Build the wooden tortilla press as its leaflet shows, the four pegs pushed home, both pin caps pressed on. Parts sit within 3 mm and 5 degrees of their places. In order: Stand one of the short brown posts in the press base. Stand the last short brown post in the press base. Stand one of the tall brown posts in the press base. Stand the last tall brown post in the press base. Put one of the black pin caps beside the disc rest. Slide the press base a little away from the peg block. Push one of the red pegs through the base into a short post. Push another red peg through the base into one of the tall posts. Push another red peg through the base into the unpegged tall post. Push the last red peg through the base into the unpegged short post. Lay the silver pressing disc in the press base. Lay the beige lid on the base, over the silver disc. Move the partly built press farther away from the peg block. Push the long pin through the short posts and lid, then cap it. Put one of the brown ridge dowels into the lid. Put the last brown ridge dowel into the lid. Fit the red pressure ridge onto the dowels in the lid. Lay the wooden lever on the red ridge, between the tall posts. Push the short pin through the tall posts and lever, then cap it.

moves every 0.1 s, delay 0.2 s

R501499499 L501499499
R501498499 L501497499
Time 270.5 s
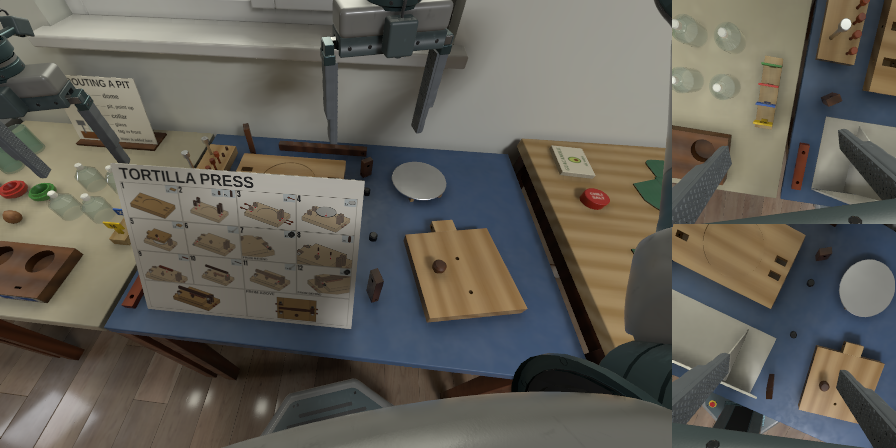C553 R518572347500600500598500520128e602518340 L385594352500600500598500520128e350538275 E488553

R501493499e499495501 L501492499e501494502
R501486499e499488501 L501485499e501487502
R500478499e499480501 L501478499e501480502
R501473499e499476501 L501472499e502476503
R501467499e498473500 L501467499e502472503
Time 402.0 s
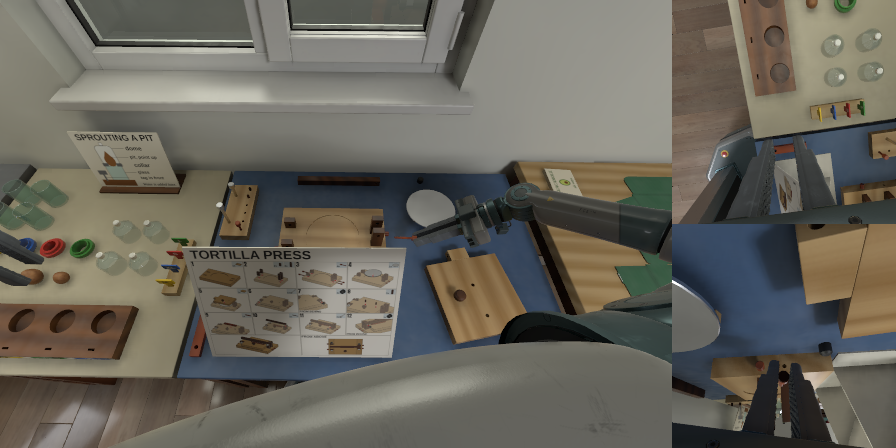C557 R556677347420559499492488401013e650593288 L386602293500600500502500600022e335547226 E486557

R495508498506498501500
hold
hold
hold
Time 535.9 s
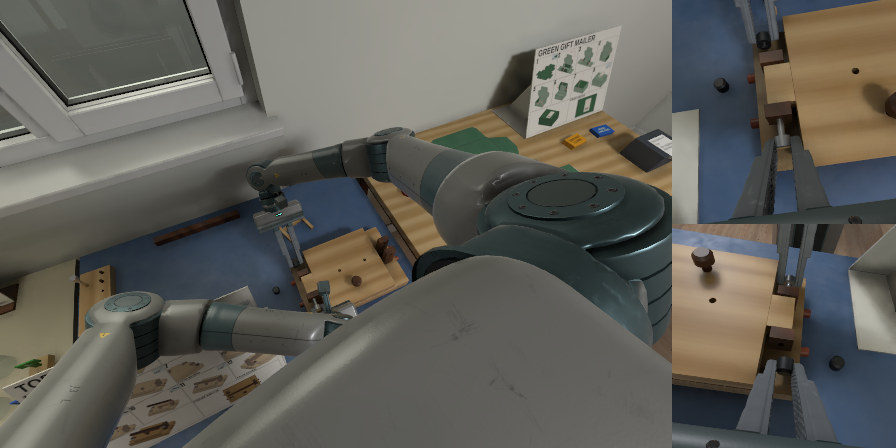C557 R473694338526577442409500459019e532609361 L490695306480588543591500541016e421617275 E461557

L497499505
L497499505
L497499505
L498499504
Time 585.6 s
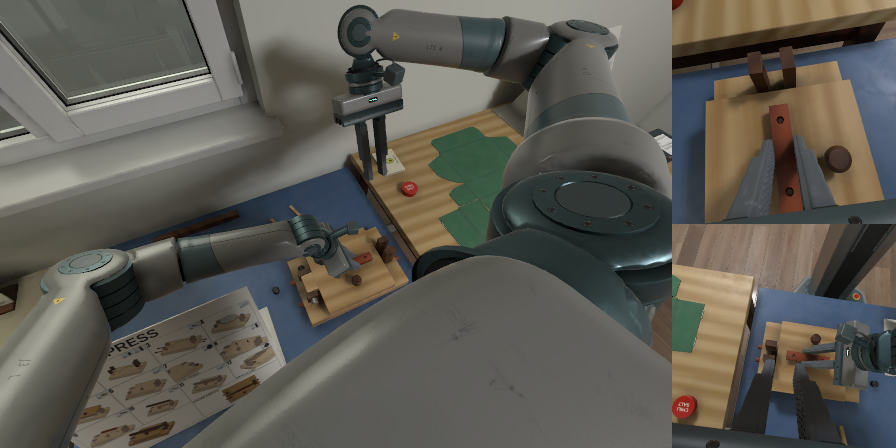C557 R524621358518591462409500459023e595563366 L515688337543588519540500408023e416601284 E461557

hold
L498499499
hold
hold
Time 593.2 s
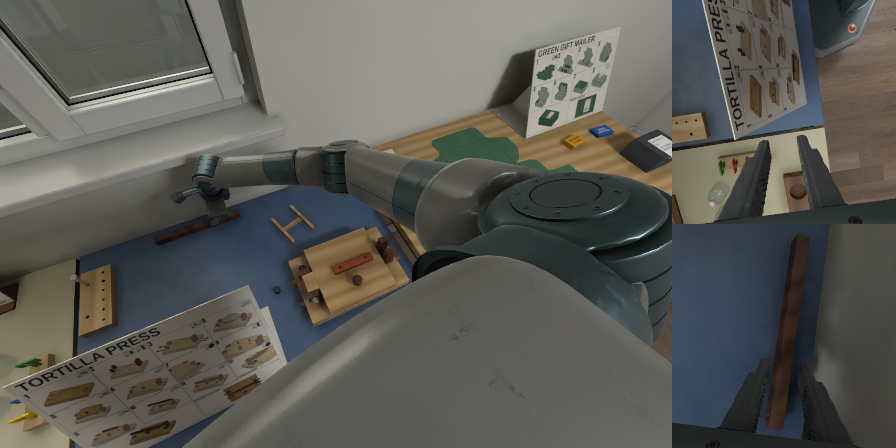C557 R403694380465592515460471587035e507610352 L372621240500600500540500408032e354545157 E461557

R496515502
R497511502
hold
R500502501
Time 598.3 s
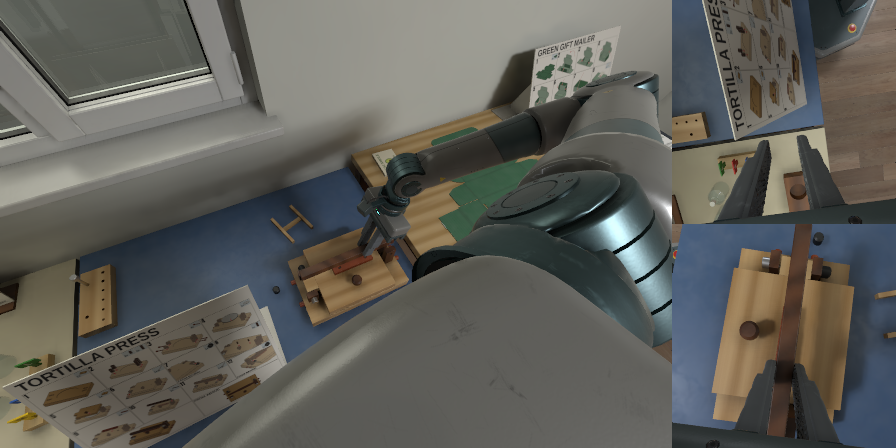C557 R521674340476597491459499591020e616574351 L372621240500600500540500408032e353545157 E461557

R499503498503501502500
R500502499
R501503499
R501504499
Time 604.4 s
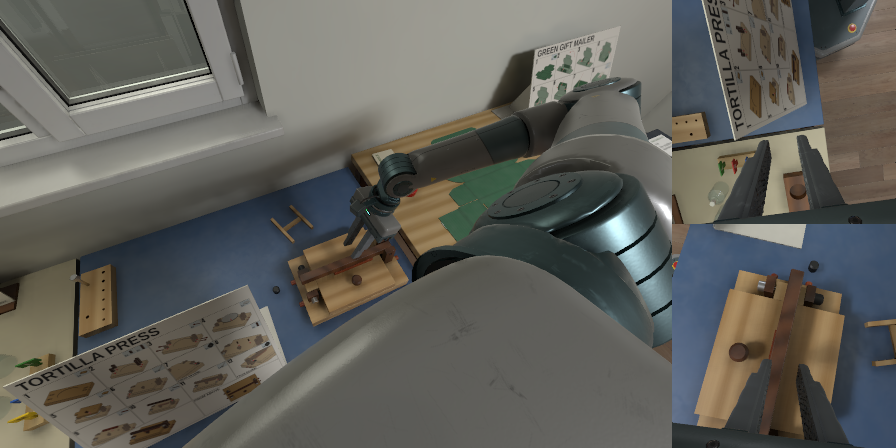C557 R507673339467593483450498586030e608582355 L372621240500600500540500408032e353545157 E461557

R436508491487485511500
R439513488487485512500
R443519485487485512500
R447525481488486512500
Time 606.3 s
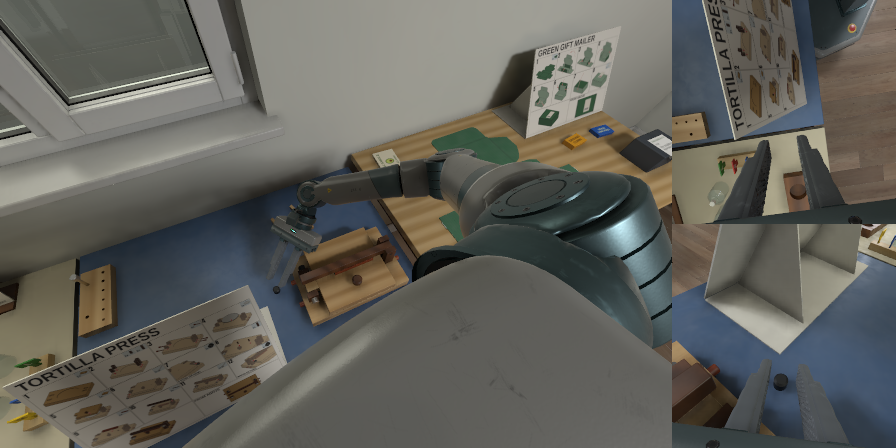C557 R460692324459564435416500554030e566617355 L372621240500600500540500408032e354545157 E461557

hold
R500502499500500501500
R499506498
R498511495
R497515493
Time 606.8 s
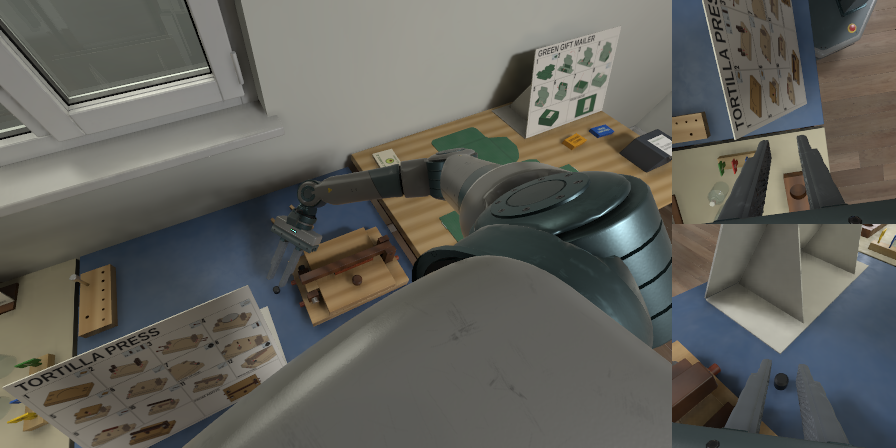C557 R460693324459564435416500554030e566617355 L372621240500600500540500408032e354545157 E461557

R496518492
R496519492
R497516494
R498512495
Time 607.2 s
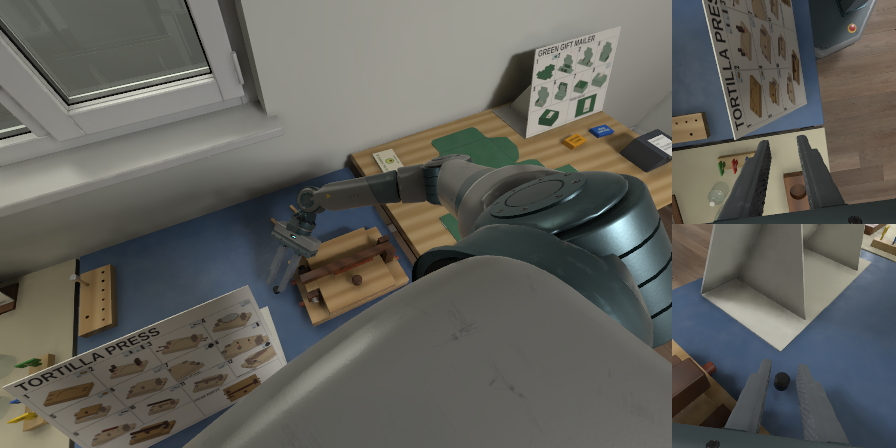C557 R459699322459564435416500554030e563621352 L372621240500600500540500408032e354545157 E461557

hold
hold
R501500500
R501500500500500500470
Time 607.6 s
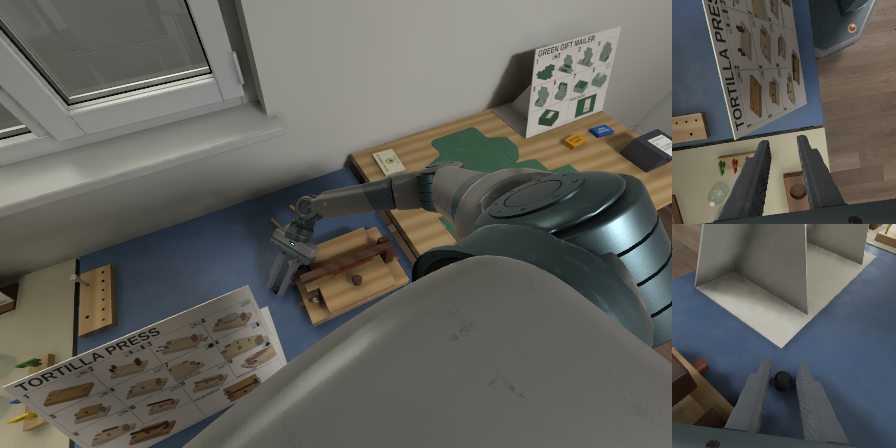C557 R458703320459564435416500554030e561622351 L372621240500600500540500408032e354545157 E461557

hold
hold
hold
hold
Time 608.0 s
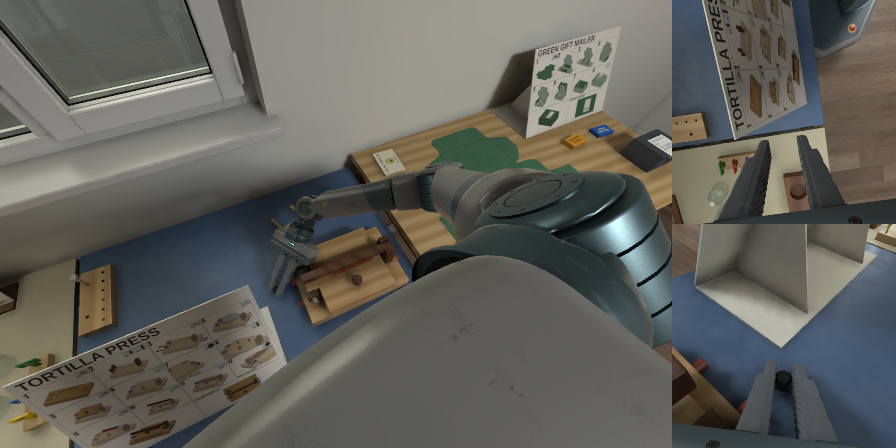C557 R458703320459564435416500554019e561622351 L372621240500600500540500408032e354545157 E461557

hold
R501496500 L499501507499501502500
R501492500 L495505516499503504500
R501485500501499501500 L488510529498505506500
R502480501501497503500 L483515540497506508497
R504475503501493506500 L478520548496507510500e484494569
R506474505501490509500 L476524553497508512500
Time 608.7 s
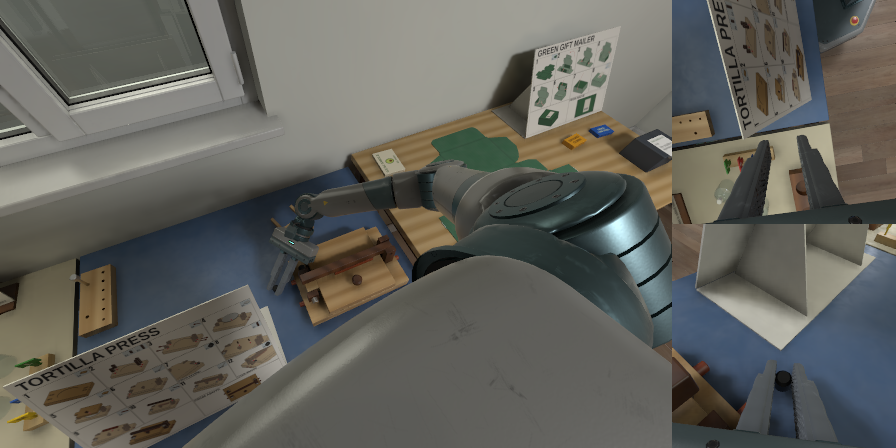C557 R458700321459564435415499553019e563620353 L369624246496600498536500407032e350543169 E461557

R508474507502486511500 L474526554498508513500
R510475507503484513500 L474528553498509513500
R511476507503483514500 L474530551499509513500
R513479507503483514500 L474531551499509514500e501512562
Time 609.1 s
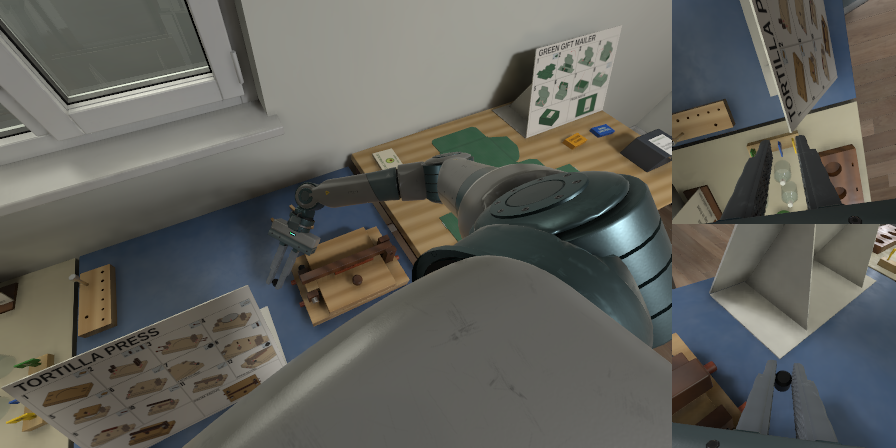C557 R460690322460561432410488542019e565617354 L360632265482598495527500404029e346543193 E461557

R513481508503483515500e498494502 L474532551500509514500e505515561
R513482508504483515500e500494503 L474534551500509515500e508518560
R515484508504483515500e500498503 L474537549500509515500e510523556
R515484508504483515500e501495505 L474537548500509515500
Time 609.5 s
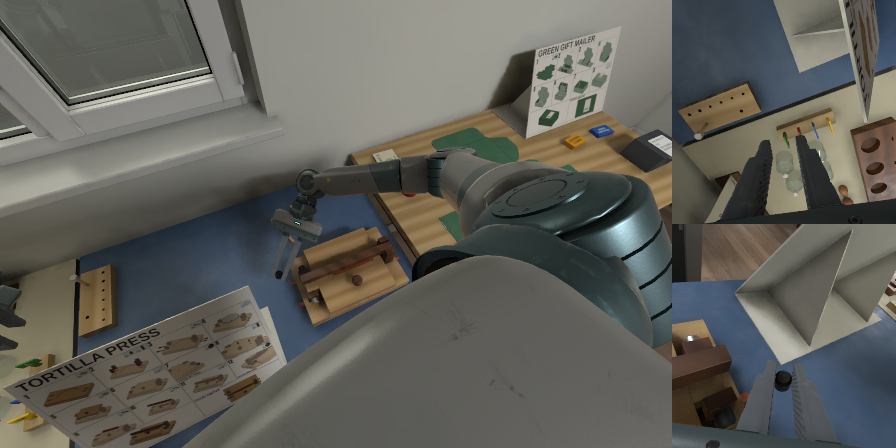C557 R464684325465558426407470521019e566615355 L351645283466594495517501401029e347549215 E461557

R515485508504483515500e500495504 L475538546500509516500
R516486508504483515500 L475539545501509517500
R517488508504484515500 L475540544501509518500
R517489508504484515500 L476540544501509518500
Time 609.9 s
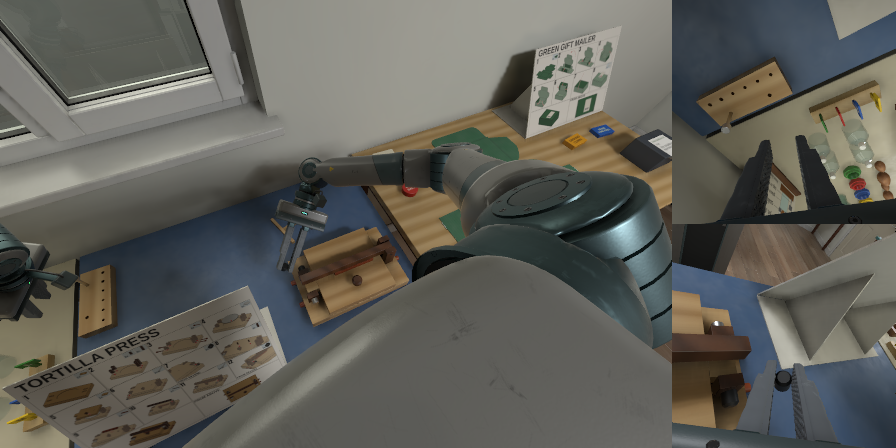C557 R469679328470556423412453500019e567613357 L341658300449586498506501400029e352558234 E461557

R517490508504484515500 L479537542500509518500
R518490508504483515500 L483532540500509518500
R518491508504483515500 L488523531500507515500
R518492508504483515500 L493515522500505512500e521532518
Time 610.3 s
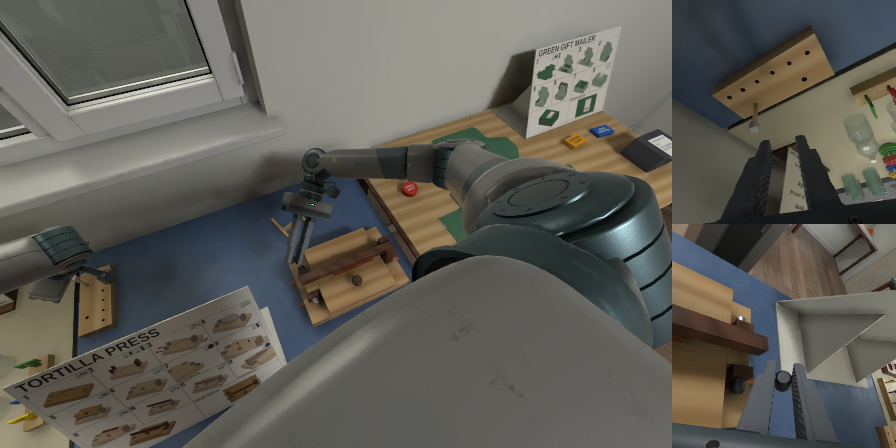C557 R475675331475555420424438481019e568611357 L333673316433574504495501400029e362572250 E461557

R518493508503484515500 L496507511e512523507
R518493507503484515500 L498503503
R518494507503484516500
R518495508504484516500
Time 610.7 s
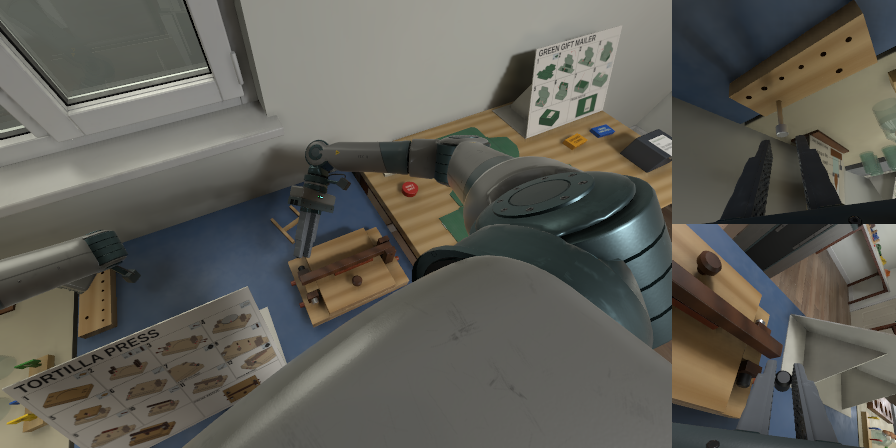C557 R482672334481554418443426464019e569610358 L331678324424565507490499401029e367580254 E461557

R519495508503484516500
R519495508503483515500
R519496507503483515500
R518496507503483515500
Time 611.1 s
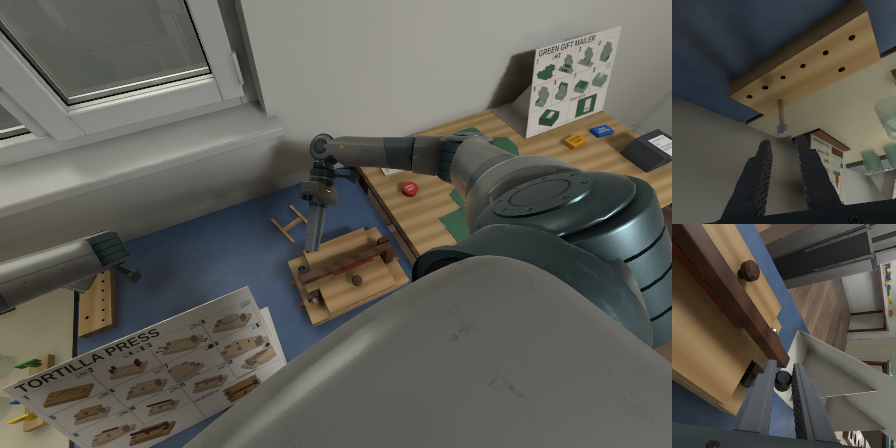C557 R488671338487554417467419452019e571609359 L330678324424564508489500401029e367580254 E461557

R519497507502484515500
R519497508502484515500
R519498508502483515500
R519498508502483515500
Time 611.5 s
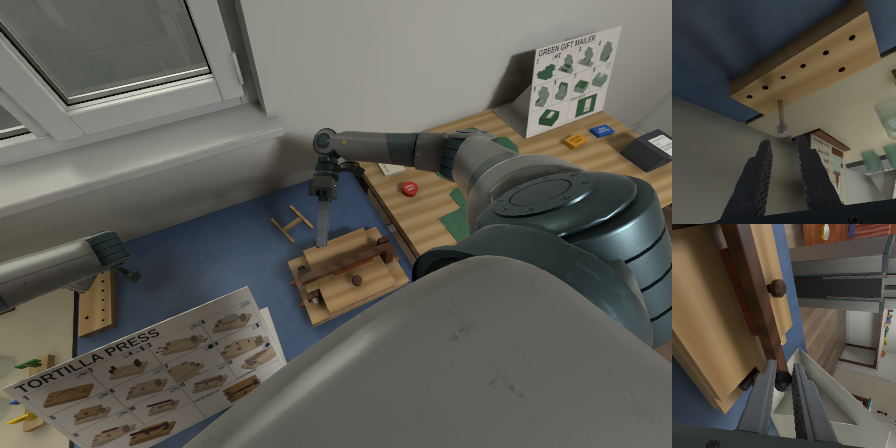C557 R495670341494555417494417445019e572607359 L330678324424564508489500401029e367580254 E461557

R518498507502483515500
R518498507502483515500
R518499507501483515500
R518499507501483515500
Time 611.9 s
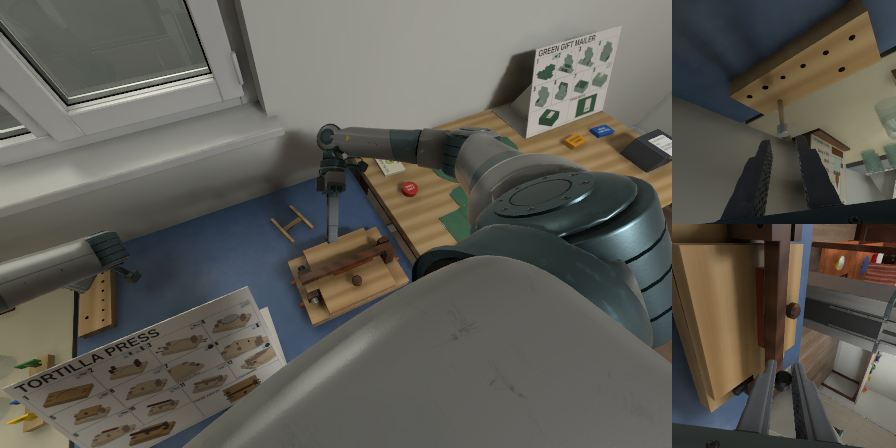C557 R502670344500557418521420445019e573606360 L330678324424564508489500401029e367580254 E461557

R518500508501483515500
R518500508501483515500e501489506
R518501507501483515500e501488507
R518501507501483515500
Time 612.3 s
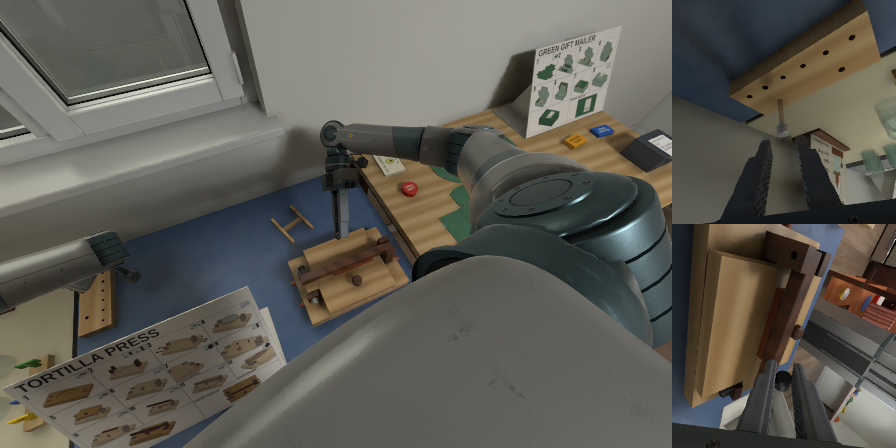C557 R508670347506558419547427451019e574604360 L330678324424564508489500401029e367580254 E461557

R517502507501483515500
R517502507500483515500e501493503
R517502507500483514500e500490505
R516503507500483514500e501491504
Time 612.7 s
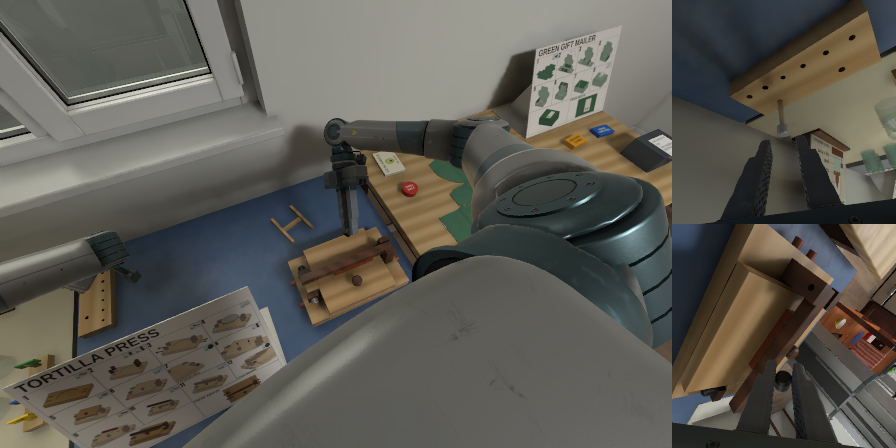C557 R514670350512561422569438462019e576601362 L330678324424564508489500401029e367580254 E461557

R516504507501483514500
R516505507501482515500
R515506507501482514500
R514507506500482514500
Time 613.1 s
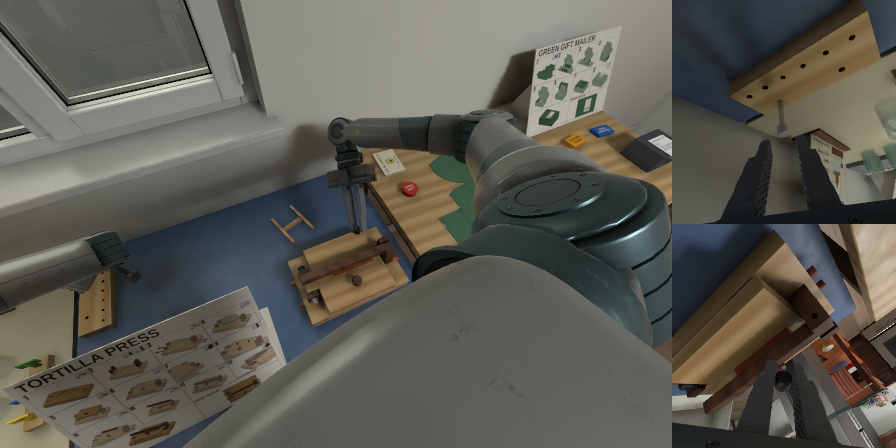C557 R520672353517564425585453479019e578598362 L330678324424564508489500401029e367580254 E461557

R514508506500482514500
R514509506501482514500
R513511506501482514500
R512512506501482513500
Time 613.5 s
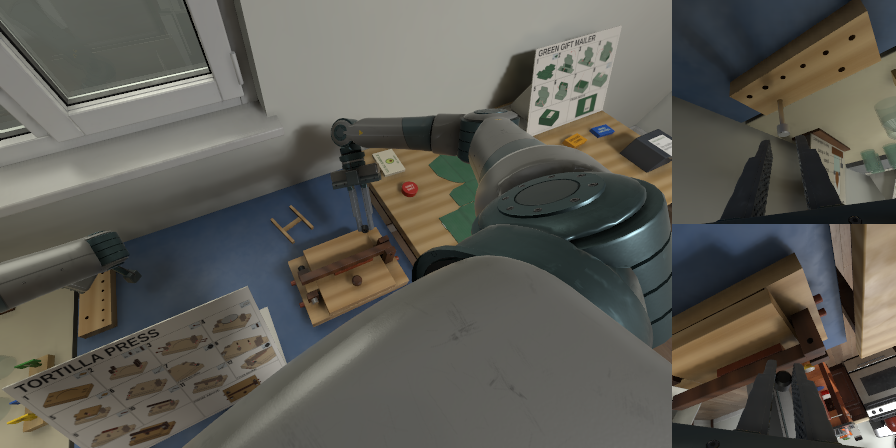C557 R525675356521567429595469499019e579598362 L330678324424564508489500401029e367580254 E461557

R512513505501482513500
R511514505502482513500
R510515505502482513500
R508515504502484512500
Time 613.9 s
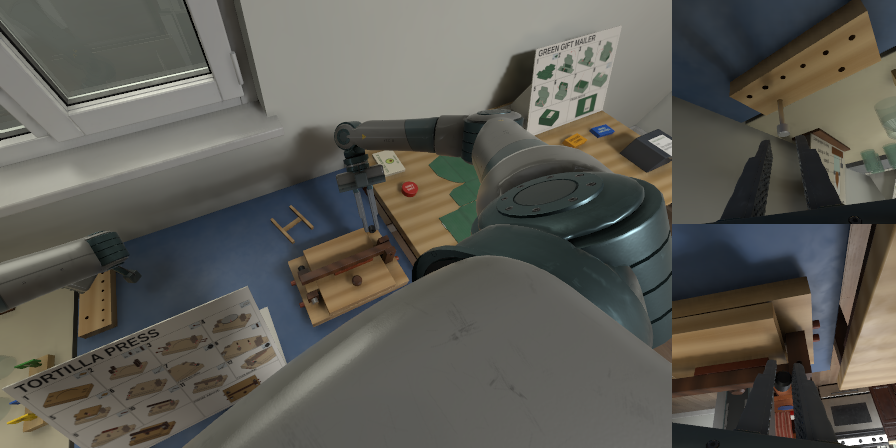C557 R530680358525572435597485521019e581598361 L330678324424564508489500401029e367580254 E461557

R506512503501487509500
R504509501501491506500
R502504500501495504500
hold
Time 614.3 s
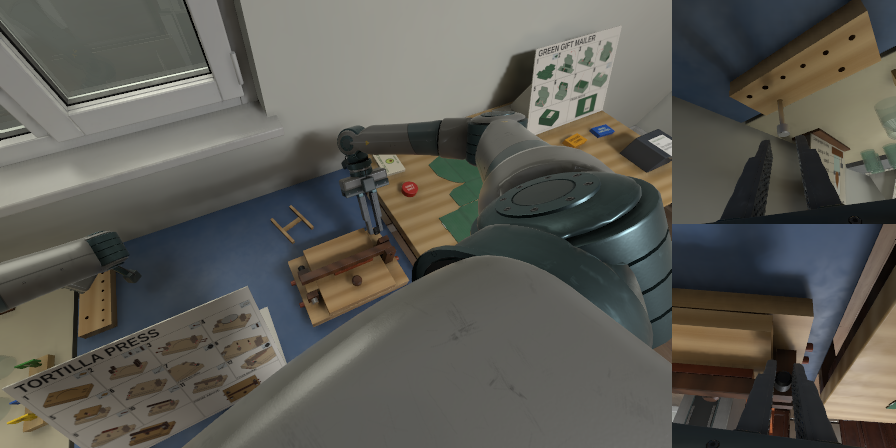C557 R533685360526576441592498538019e582599361 L330678324424564508489500401029e367580254 E461557

hold
hold
hold
hold
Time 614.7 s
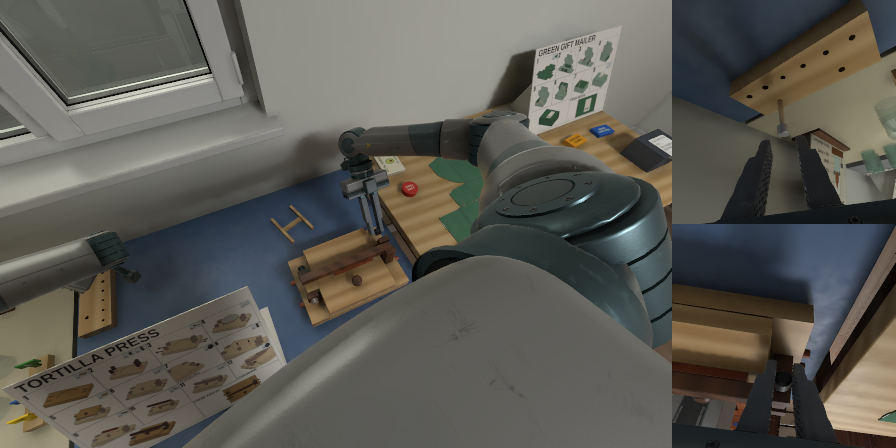C557 R533686360526577442591500541019e583599360 L330678324424564508489500401029e367580254 E461557

R499499498 L499500498
R498499498 L498500498
hold
R499498498 L499499498
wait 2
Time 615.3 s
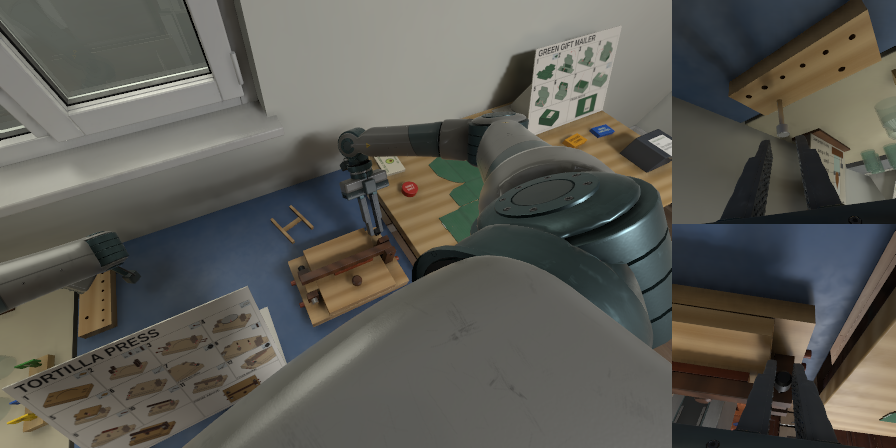C557 R533686360526577442591500541019e583599360 L330679324424564508489500401029e367581254 E461557

hold
R500499499 L498501499
L495503499
L491507500
L487510500
L485512500
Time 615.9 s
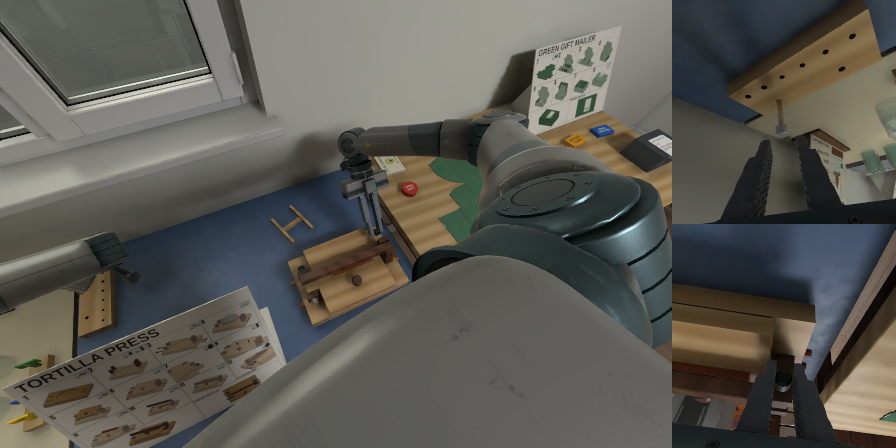C557 R533686360526577442591500541019e583599360 L329679324424564508490500401029e367581254 E461557

L484512500
L487510500
L490507500
hold
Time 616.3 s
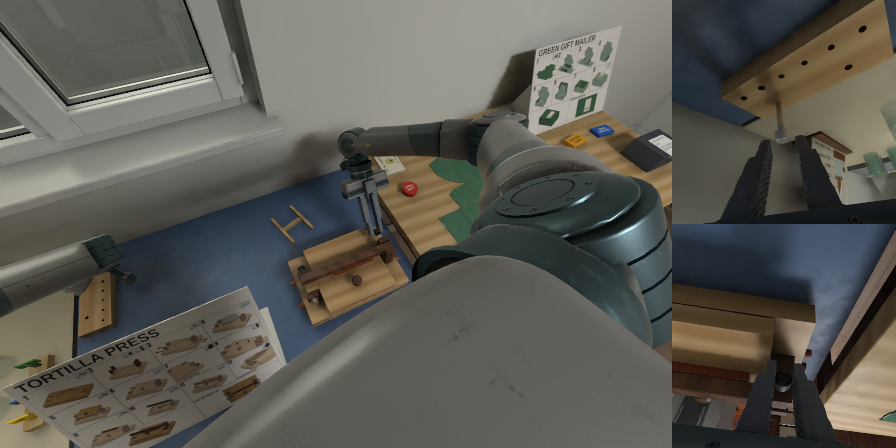C557 R533686360526577442591500541019e583599360 L323684324424564508490500401029e369585254 E461557

L498502499
hold
hold
hold
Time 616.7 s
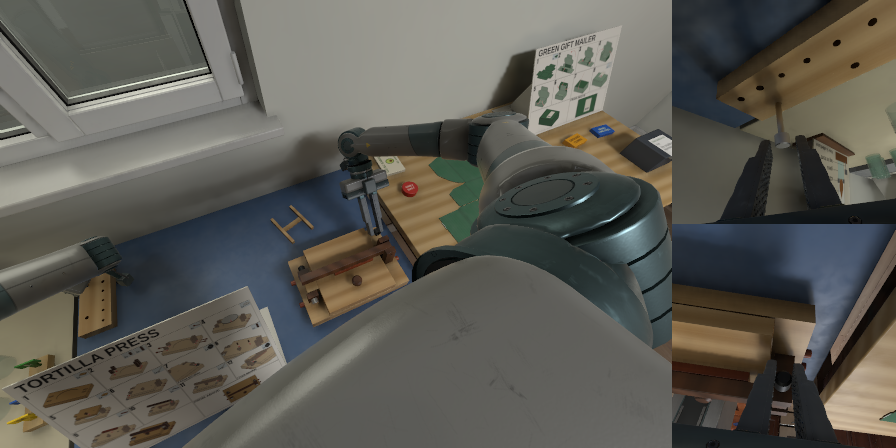C557 R533686360526577442591500541019e583599360 L321685325424564508489500401029e369586254 E461557

L500499499501500501471
hold
L500499498500500500500
hold
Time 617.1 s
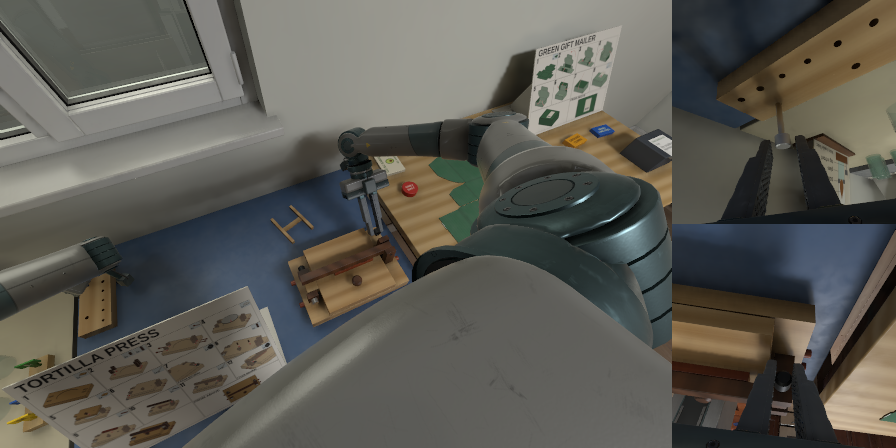C557 R533686360526577442591500541019e583599360 L321685325423564508490500401017e370586254 E461557

hold
hold
R498492501500501500500 L500494499
R497484503500502500500 L500489499
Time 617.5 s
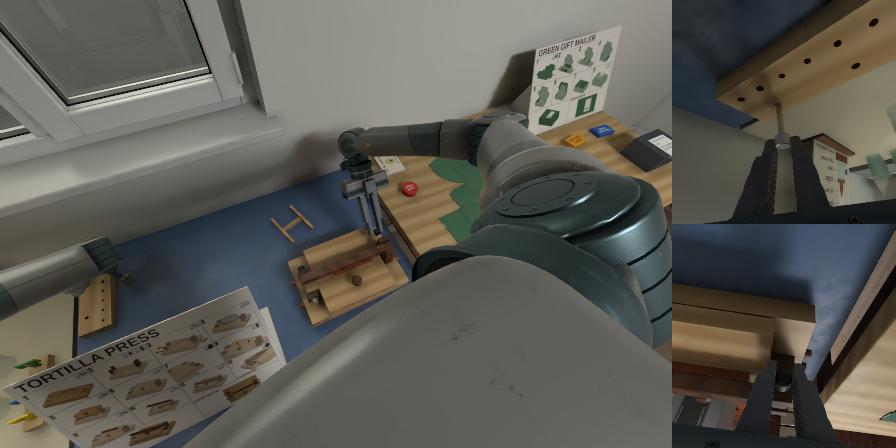C557 R533686360526577442591500541019e583599360 L321685325424564508489500401016e369586254 E461557

R494471507500504500500 L501480499
R491461510500506500500 L504473499501499500500
R489454513500507500500 L512467500503498498500e490477498
R489453513500507500500 L523466502506496496500
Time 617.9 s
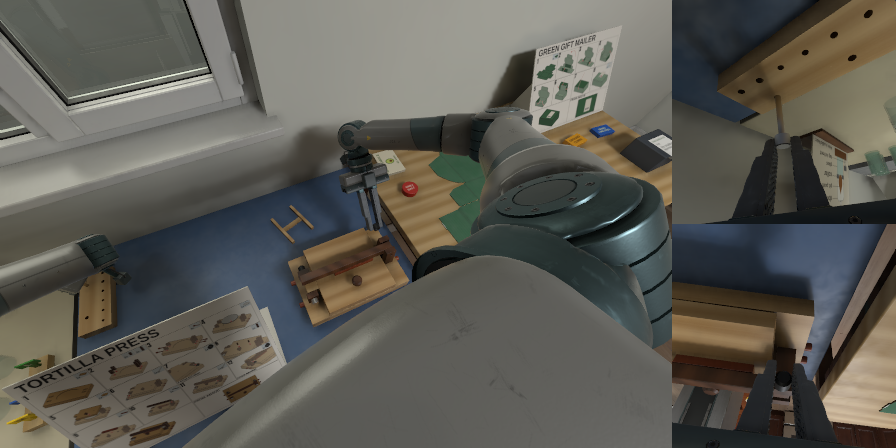C557 R531678362524577441593500537019e584595362 L322680325424564508490500401016e367582253 E461557

R492461510500506500500 L537466503509493493500
R494471507500505500500 L550468504511491491500
R497484503 L557467504513489489500
R498493500 L560467504514489489500
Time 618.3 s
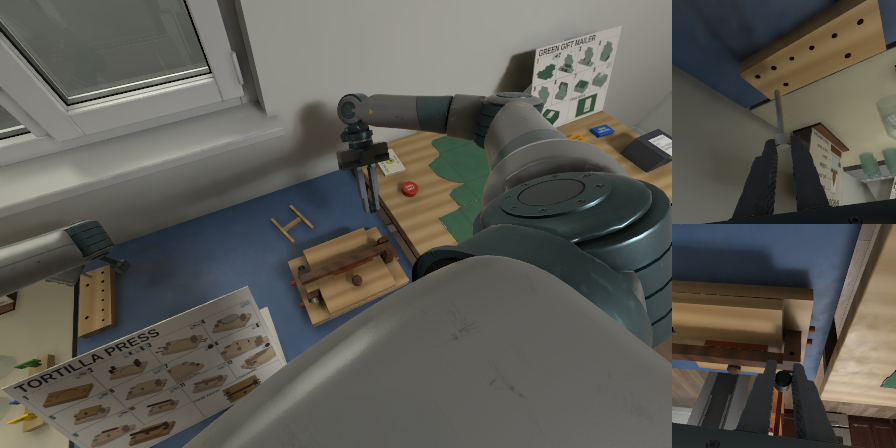C557 R528664367519578440596500530019e585590364 L334668326428569510497511401016e363574251 E461557

L560466503514489489500e497486500
L560466502514489489500e498487501
L559465501514489488500
L560465501514489488500
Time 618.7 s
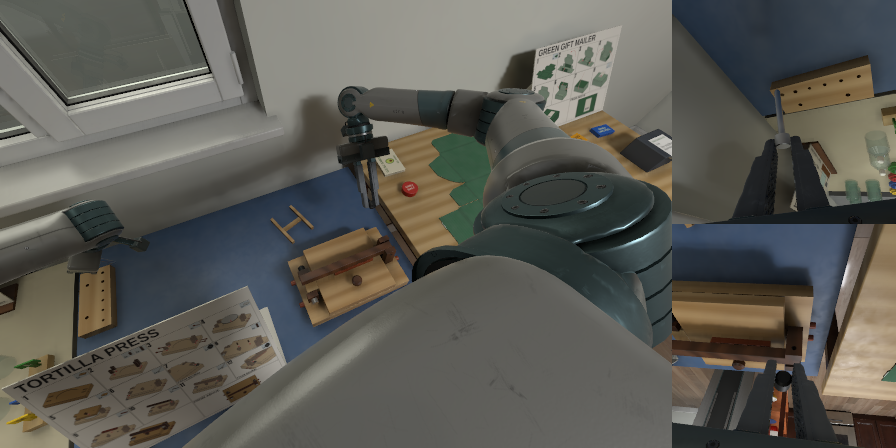C557 R527662367518577439596500529019e585589364 L355656328436576514512527405016e361569250 E461557

L560465500514489488500
L560465501514489488500
L560464500514489488500
L560464501514489488500
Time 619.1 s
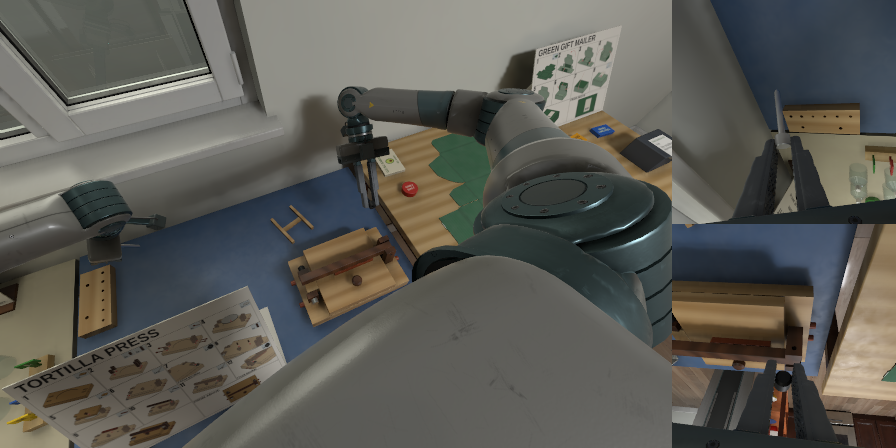C557 R527662367518577439596500529019e585589364 L376644328446582520529540413016e361567251 E461557

L559464500514489488500e508496514
L559464500514489488500
L559463500513489488500
L558462500513490488500e513490521
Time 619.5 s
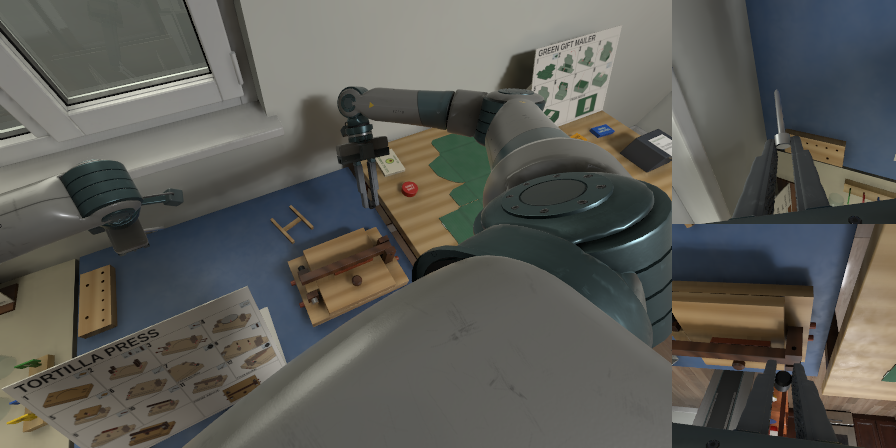C557 R527662367518577439596500529019e585589364 L397631329455585528546549426016e363565255 E461557

L556463500513490488500e515478524
L552464500512491489500e513467523
L541471499509493491500e512473519
L529479498506495493500e509482513
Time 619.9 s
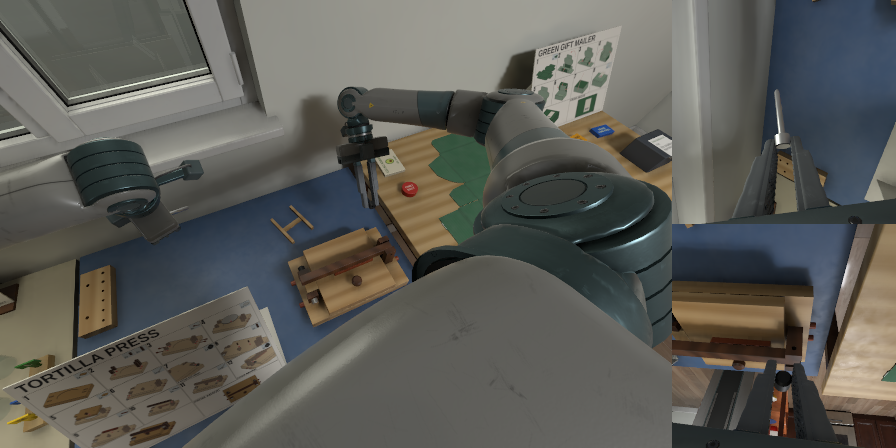C557 R527663367518577439596500529019e585589364 L417618329463585536562552441016e368559263 E461557

R500498499 L516489498
L506495499502499498500
L501497499
hold
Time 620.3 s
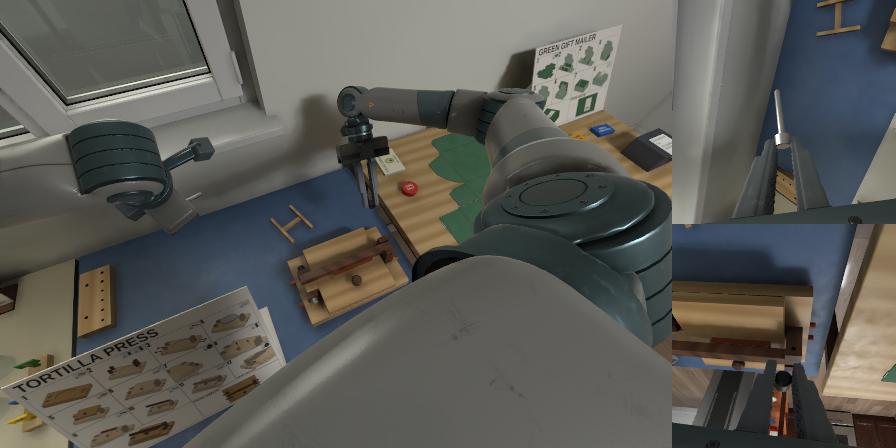C557 R527662367518577439596500529019e585589364 L424612329466586539568551447016e371554266 E461557

hold
hold
B494496505
B483490514
B471483523
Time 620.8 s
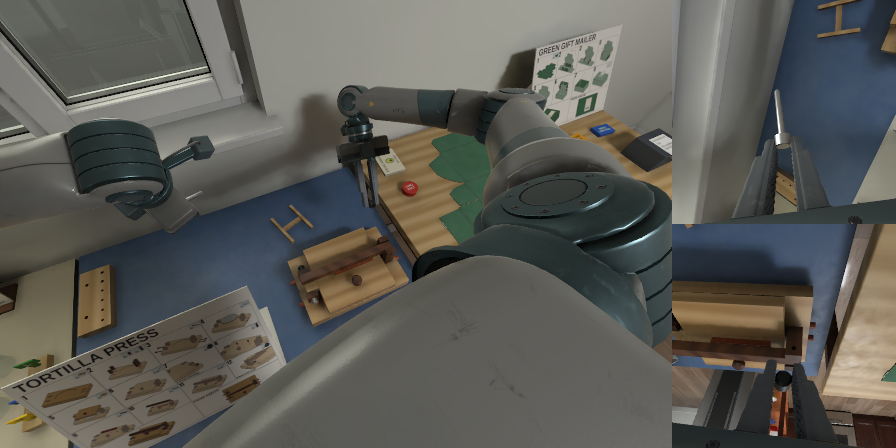C557 R527662367518577439596500529019e585589364 L425612329467585540568551447016e371554265 E461557

B461477530
B453471537
B448468541
B447467542
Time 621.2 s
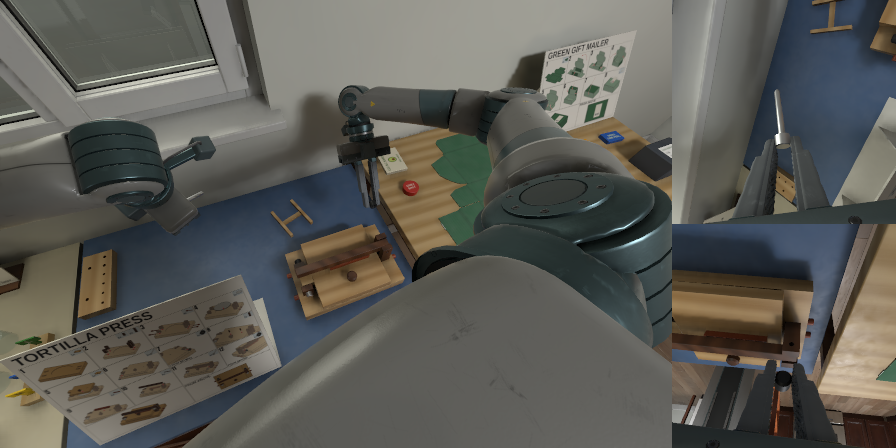C558 R528661367518577439596500529019e588589363 L426612329467586540568551447016e374554263 E461557

B449469541
B454472538
B462476531
B471482523
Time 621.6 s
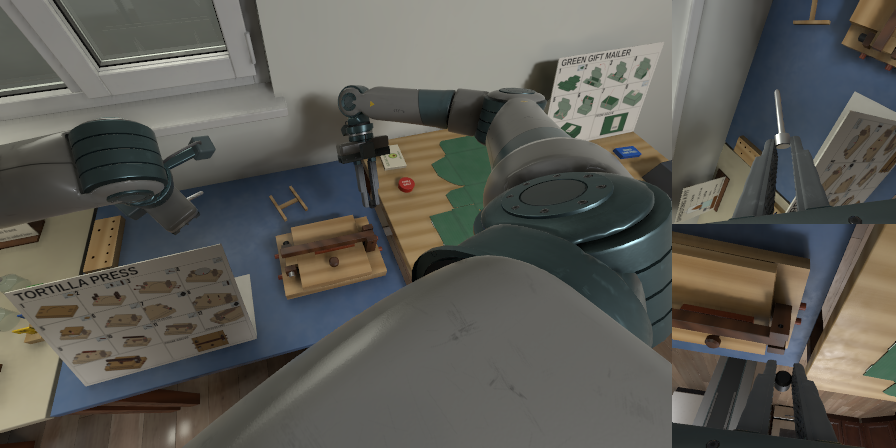C557 R526662368518577439596500529019e584589365 L424612329466585540567551447016e372554264 E461557

B482489515
hold
hold
hold
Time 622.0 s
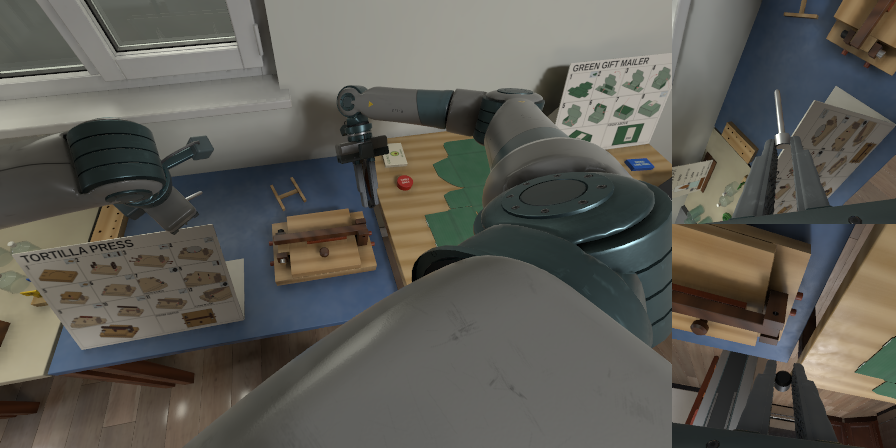C557 R526662368518578439596500529019e582589365 L424612330466585540567551447016e369554266 E461557

hold
R503498497500500500500
hold
hold
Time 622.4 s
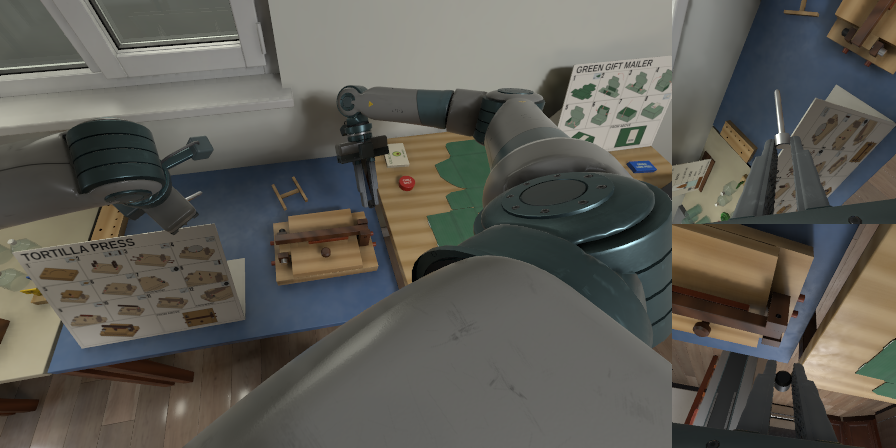C558 R527662367519577439596500529019e586589364 L425612329467586540568551447016e371554266 E461557

hold
hold
hold
hold
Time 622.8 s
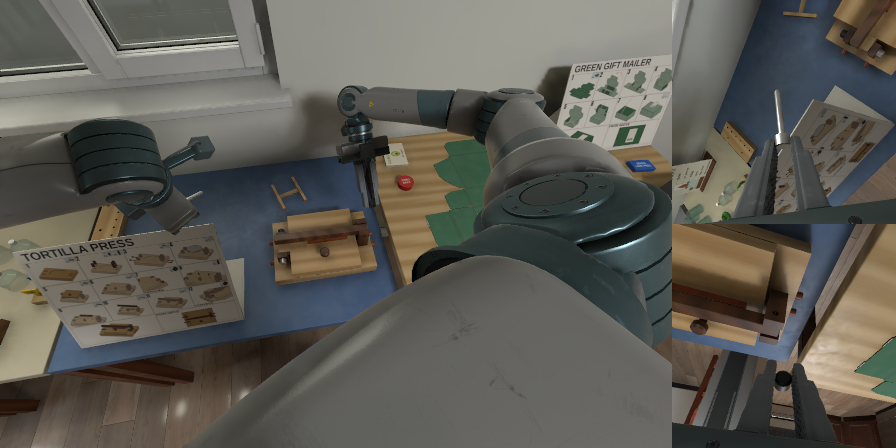C557 R527662367518577439596500529019e584589364 L424612329466585540568551447016e370554266 E461557

hold
R499505502500501500500 L506503498501499498500
R496513506500502500500 L513510499502498496500
R492527511501504500500 L525520499503496493500
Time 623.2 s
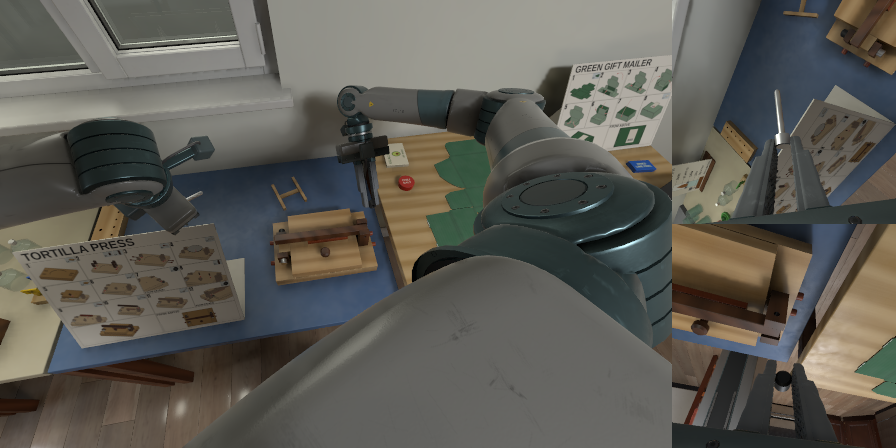C557 R527662368518577439596500529019e584589364 L425612329467585540568551447016e371554266 E461557

R490537516501506500500 L536527500505495490500
R488545516501507500500 L545533501506494488500
R488545515501507500500 L549537502506493486500
R489537510501506500500 L551538503506492485500
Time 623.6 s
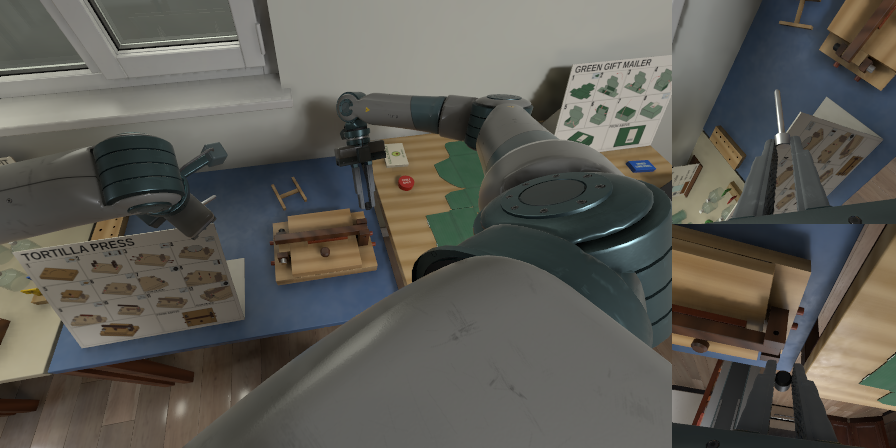C557 R524672372515577438597500523019e577595364 L434620329472587542575547453016e375564270 E461557

R492526505501504501500 L551538503506491485500
R495514502 L552537502506491485500
R498505499501501500500 L553537501506491485500e529547505
R500500499 L553536500506490485500
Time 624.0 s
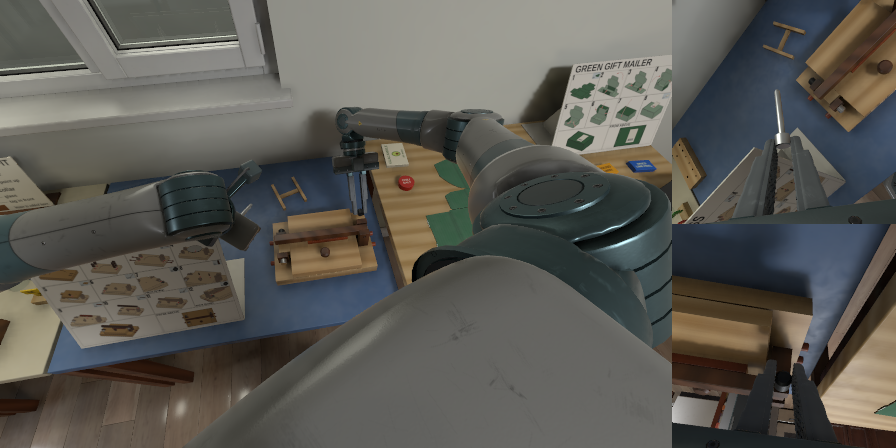C558 R521685376511577437599500517019e571601363 L452634331483588545586535464016e385582274 E461557

L553535500506490485500
L554535499506490484500
L554534498506490484500
L554534497506490484500e534546490
